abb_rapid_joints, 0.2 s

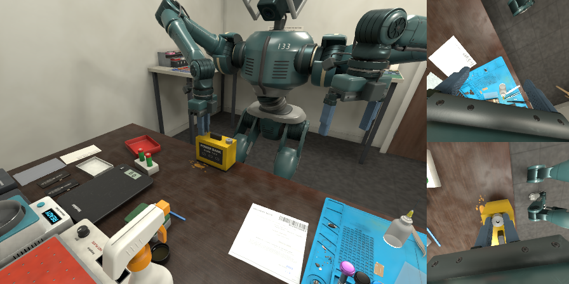R joints 122 20 -131 107 -64 57 155, 420 -88 117, 0 0 -100, -100 -5 0, 21. L joints 127 67 -115 111 -73 94 -89, 401 323 231, 0 -1 -100, -76 65 -1, 110. Torso joints 308. Base. Camera 950 316 436, -72 -49 -48, -57 82 0
T_ROB_R: MoveAbsJ [122.3,19.6,-130.7,106.7,-64.4,57.4,155.1], vmax, fine, tool0;
T_ROB_R: g_MoveTo 21.3;
T_ROB_L: MoveAbsJ [127.2,67.2,-114.6,111.0,-73.5,94.2,-89.3], vmax, fine, tool0;
T_ROB_L: g_MoveTo 110.0;
Set_torso [308.1];
Set_base [0.0,0.0,0.0];

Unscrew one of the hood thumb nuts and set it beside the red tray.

T_ROB_R: MoveAbsJ [121.5,20.3,-129.6,106.7,-65.4,58.3,148.4], vmax, fine, tool0;
T_ROB_R: g_MoveTo 10.3;
Set_base [0.1,0.0,0.0];
